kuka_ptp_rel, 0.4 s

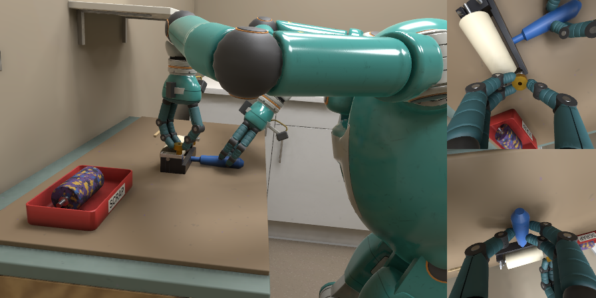R joints 111 28 -91 121 52 -77 33, 397 93 35, 51 24 -83, -11 97 21, 18, tips 0 -19 145, 12 19 146, -12 14 144. L joints 89 58 -59 100 -90 98 -141, 490 172 79, -1 0 -100, -92 38 1, 15, tips 0 16 144, 12 -17 145, -12 -15 145. Torso joints 452. Base. Camera 254 934 309, 17 -94 -29, -98 -20 7

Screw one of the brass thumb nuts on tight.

R: GRIP(3.1)
L: GRIP(22.7)
L: SET_thumb({thumb_x 0.0, thumb_y 21.4, thumb_z 8.3})
L: SET_index({index_x 0.0, index_y -18.3, index_z 6.0})
L: SET_middle({middle_x 0.0, middle_y -17.5, middle_z 5.2})
